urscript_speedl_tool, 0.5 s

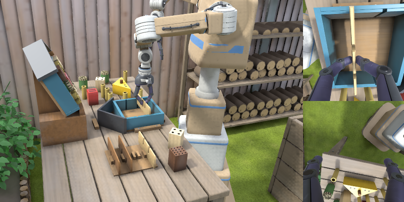R 46 523 1747, 0 100 0, 53 0 -85, 126, tips 0 -74 146, 0 74 147. L -13 622 1269, 0 100 -2, -93 -1 -36, 1, tips 0 10 145, 0 -8 146. Base. Camera 715, 2 44 90, 100 -4 0

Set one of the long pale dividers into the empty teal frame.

speedl(in_tool([0.000, 0.000, 0.000, 0.00, 0.00, 0.00]), a=5) # right
rq_move(0) # right
set_thumb([0.000, 0.000, 0.000]) # right
set_index([0.000, 0.000, 0.000]) # right
speedl(in_tool([0.002, -0.001, 0.056, 0.01, -0.03, 0.01]), a=5) # left
rq_move(255) # left
set_thumb([0.000, 0.000, 0.000]) # left
set_index([0.000, 0.000, 0.000]) # left
set_base([0.000, 0.000, 0.000])
